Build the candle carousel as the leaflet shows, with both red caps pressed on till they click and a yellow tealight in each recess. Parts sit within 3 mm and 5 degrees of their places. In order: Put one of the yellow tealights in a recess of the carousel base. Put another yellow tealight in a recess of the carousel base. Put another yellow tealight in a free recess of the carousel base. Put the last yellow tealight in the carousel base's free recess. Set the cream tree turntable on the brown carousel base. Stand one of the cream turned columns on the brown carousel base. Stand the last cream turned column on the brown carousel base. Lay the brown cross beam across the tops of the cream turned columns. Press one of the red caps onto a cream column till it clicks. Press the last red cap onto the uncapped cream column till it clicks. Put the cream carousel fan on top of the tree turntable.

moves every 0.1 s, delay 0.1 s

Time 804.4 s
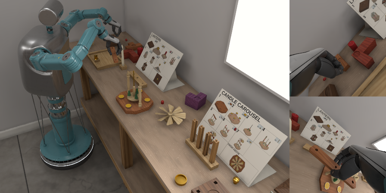C536 R455694639499600498598502520023t515528624i524566625m506566625e403675574 L447726782500600500405500469000t515457623i523450625m506450624e360694810

L495480450499507500500e531504493
L495480450500507500500t501489496e536504490
L495481449500507501500e541504487
L495481450499507501500e543502483
L496481450499508500500e543497479
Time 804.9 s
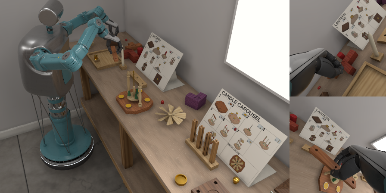C536 R455693639499600499598501519023t515528624i524566625m506566625e403674574 L443715755500600500402500482000t515457624i523450625m507450624e377697806

L497482449500511500500e541495478
L498486448500511500500e538486475
L501489447500508501500e534477475
R500500500 L505492448500505501500e532472471
L507496447499505500500e529476470
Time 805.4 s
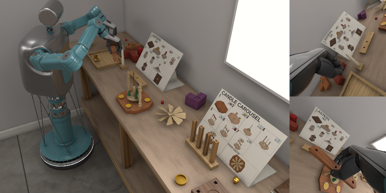C536 R455693639499600499598501519023t515528624i524566625m506566625e403674574 L442707728500600500400500498000t515457624i523450625m507450624e398691793

L510501447499505500500e528482467
L513504448499505500500e528489463
L514506449500505499500e527496461
L515508450500506499500e524500461
L514508455499506500500e518499466
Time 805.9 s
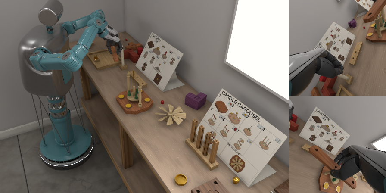C536 R455693639499600499598501519023t515528624i524566625m506566625e403674574 L447708703500600500400500506000t515457624i523450625m507450624e413683773

L511507464499505500500e513500472
L507504477499503499500
hold
hold
L500500501500501500500
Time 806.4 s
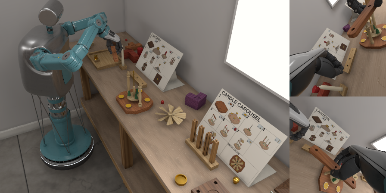C536 R455693638499600499598501519023t515528624i524566625m506566625e403674574 L451711686500600500401500513000t515457624i523450625m507450624e419682760

hold
L500500500500500500500
L500500500
Lm499503499
Lt501496499i500497501m499504498
Lt500515503i501480504m498511484
Lt499534504i498460503m499513466
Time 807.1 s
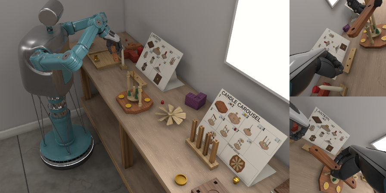C536 R455693639499600499598501519023t515528624i524566625m506566625e403674574 L452711687500600500401500513000t515457624i524449625m506450624e419683760

Lt497548500i494457499m500506456
Lt500539497i494468496
Lt501526495i495481495
Li496487496
Lm501498497
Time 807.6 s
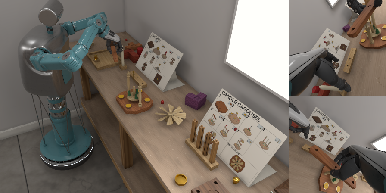C536 R455693639499600499598501519023t515528624i524566625m506566625e403674574 L451711687500600500401500513056t514503625i519405627m506459579e419683760

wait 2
Lt500501500
Lm500500499
hold
L502499507501500500500t500489502i500505502
L505496519503499500500t500488502i500511502
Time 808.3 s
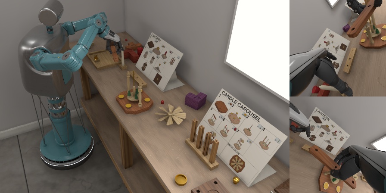C536 R455693639499600499598501519023t515528624i524566625m506566625e403674574 L451711687500600500401500513072t515513623i515394624m507457574e419683760

L509494532504499500500t500489501i500511502
L513492543505499500500t500489500i500512500
L515491549507499500500t500491500i500510500
L515490550507498500500t500490500i500510500
L515490549507498500500t500489500i500511500
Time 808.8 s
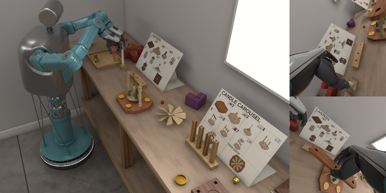C536 R455693639499600499598501519023t515528624i524566625m506566625e403674574 L457708704500600508401499512046t515495625i515411626m507457574e414682771

L515491550507498500500t500490500i500510500e484496522
L514492550508498500500t500491500i500510500e484495520
L514491550507499499500t500498500i500505500
L514493550507499499500t500498500i500503500
L513497551507498500500t500501500i500502500
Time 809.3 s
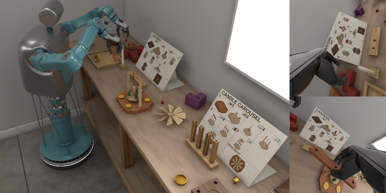C536 R455693639499600499598501519023t515528624i524566625m506566625e403674574 L465703731500598520400498509026t515482625i516426626m507457574e406681783

L510502552507498500500t500496499i500506499
L508507552507499500500t500497500i500501500
L505514550507499500500e480506519
L502520548508498499500e480509518
L499524546509498499500e480511517
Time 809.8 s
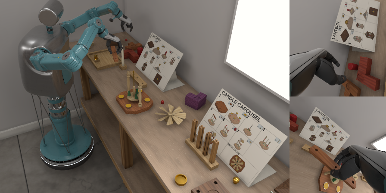C536 R455693639499600499598501519023t515528624i524566625m506566625e403674574 L471705759500595532400498506022t515480625i516428626m507457574e398684792

L497528545509498500500
L496529544508498500500
L495531543507498500500
L496531543507499500500
Rt500513496m500494498 L496531543507499500500
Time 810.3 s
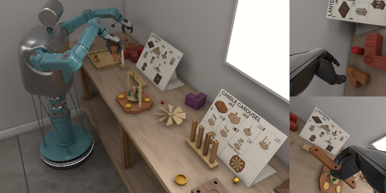C536 R455693639499600499598501519023t515528624i524566625m506566625e403674574 L470719784499589546400498502022t515480625i516427626m507457574e387691801

L495531543507498499500
L495531543507498499500
L496531544507499500500
L496531544507499500500
L496531543507498499500
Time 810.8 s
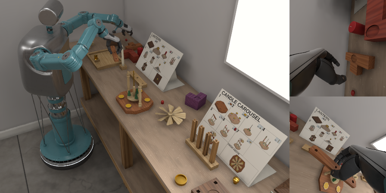C536 R455693639499600499598501519023t514528624i524566625m506566625e403674574 L468736807498582557400498499022t515480625i516427626m507457574e377696806

L495531543507498499500
L496530543507499500500
L495531543507499500500
L496528538506499499500
L497522530505499499500
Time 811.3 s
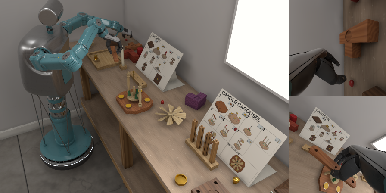C536 R455693639499600499598501519023t514528624i524566625m506566625e403674574 L467750828496575566400499496022t515480625i516427626m507457574e374700807

L498513519504499500500e503500499
L499505508502500500500
hold
hold
L500500500
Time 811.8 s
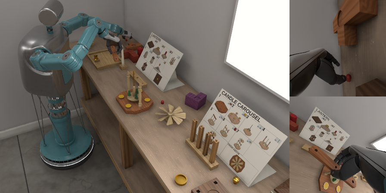C536 R455693639499600499598501519023t514528624i524566625m506566625e403674574 L466758840496571571400500495022t515480625i516427626m507457574e374701807

hold
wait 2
L498505506500495500500
L496509512500491500500
L495511515500490500500
L495510515500491500500
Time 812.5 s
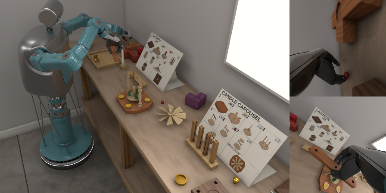C536 R455693639499600499598501519023t514528624i524566625m506566625e403674574 L465761843490571570401500487022t515480625i516427626m507457574e376702806

Rt502513497 L496510513500494500500
L497509510
L497509509
L498509508
hold
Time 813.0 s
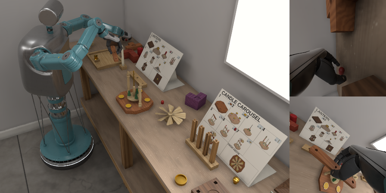C536 R455693639499600499598501519023t515528624i524566625m506566625e403674574 L462766849485571569402500480022t515480625i516427626m507457574e379704805

L500502501
hold
Lt500494500i500506500
hold
Lt500494500i500507500
Lt500494500i500507500
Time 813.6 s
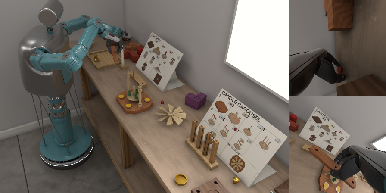C536 R455693639499600499598501519023t515528624i524566625m506566625e403674574 L462767850486571569402500480015t515475625i516432626m507457574e379704805

Lt500494500i500507500
Lt500495500i500507500
Lt499494499
Lt500495498i501507498
Lt501490497i502511496m500500497
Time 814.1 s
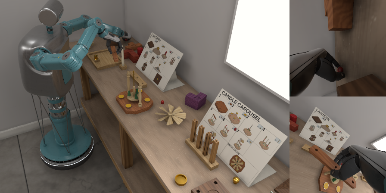C536 R455693639499600499598501519023t515528624i524566625m506566625e403674574 L462767850486571569402500480007t515470625i515438627m507457574e379704805

Lt502486495i503515494
Lm500500497
Lt502485496m500500497
Lt502486496m500500497
Lm500500497
hold
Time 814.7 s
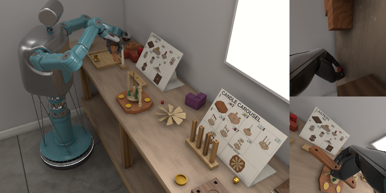C536 R455693639499600499598501519023t515528624i524566625m506566625e403674574 L462767850486571569402500480005t515469624i517440626m507457570e379704805

L500495499m500500497
L501486498
L501480496
L501478496m500500497
L501483497
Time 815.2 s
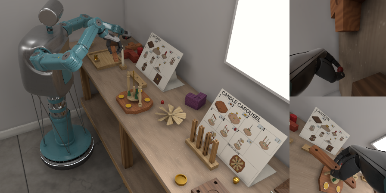C536 R455693639499600499598501519023t515528624i524566625m506566625e403674574 L463761849486571569402500480006t515469624i517440626m507456566e378703805

L500492499
Lm500499499
L500500500
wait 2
L496493489496501500500
L491486477492502500500
